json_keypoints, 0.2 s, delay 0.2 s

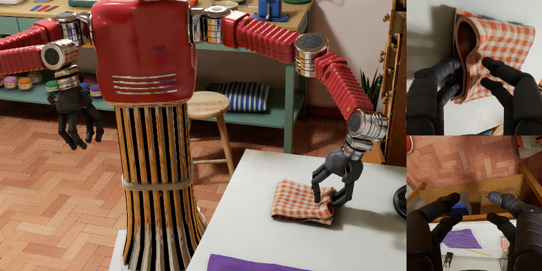R 501 -111 991, 24 20 -95, -87 48 -12, 40, tips 18 -28 146, 18 28 146, -18 28 147, -18 -28 147. L 564 520 838, -6 -37 -93, -16 -91 37, 21, tips 18 18 146, 18 -19 147, -18 -18 147, -18 18 146. Camera 1802 271 1699, -88 -5 -47, -3 100 -4
{"right": {"points": [472.1, -134.6, 1105.5, 526.9, -125.2, 995.1, 475.0, -96.7, 987.8], "thumb": [18.1, -27.6, 146.3], "index": [18.4, 28.0, 146.5], "middle": [-18.4, 27.7, 146.6], "ring": [-18.4, -27.7, 146.6]}, "left": {"points": [571.3, 563.8, 949.5, 560.9, 501.0, 845.8, 567.2, 538.1, 830.6], "thumb": [18.0, 18.1, 146.4], "index": [18.4, -18.6, 146.6], "middle": [-18.4, -18.3, 146.8], "ring": [-18.4, 18.3, 146.5]}}

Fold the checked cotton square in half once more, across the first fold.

{"right": {"points": [472.1, -134.7, 1105.5, 526.9, -125.2, 995.1, 475.1, -96.8, 987.8], "thumb": [18.1, -26.9, 146.3], "index": [18.4, 28.1, 146.4], "middle": [-18.4, 27.0, 146.6], "ring": [-18.4, -26.9, 146.6]}, "left": {"points": [575.3, 581.5, 957.9, 566.2, 525.9, 849.0, 574.4, 573.0, 835.6], "thumb": [18.0, 22.5, 146.4], "index": [18.4, -23.2, 146.5], "middle": [-18.4, -23.1, 146.6], "ring": [-18.4, 22.9, 146.4]}}
